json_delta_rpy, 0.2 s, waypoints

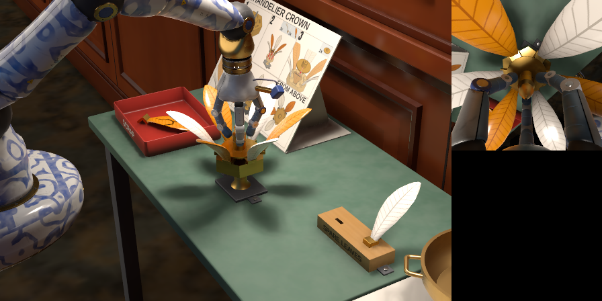R 560 -58 936, 0 0 -100, -100 -10 0, 36, tips 0 -26 147, 23 13 146, -22 13 147. Base. Camera -54 -1323 1694, 36 79 -49, 90 -44 -4

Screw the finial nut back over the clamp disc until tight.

{"arm": {"position": {"x": 0.2, "y": 0.2, "z": -0.3}, "rotation": {"roll": 0.0, "pitch": 0.0, "yaw": 2.5}, "thumb": {"thumb_x": 0.0, "thumb_y": 0.6, "thumb_z": 0.3}, "index": {"index_x": -0.5, "index_y": 0.2, "index_z": 0.1}, "middle": {"middle_x": 0.5, "middle_y": 0.3, "middle_z": 0.1}}, "base": {"forward": 0.2, "left": 0.0, "turn_left": 0.0}}
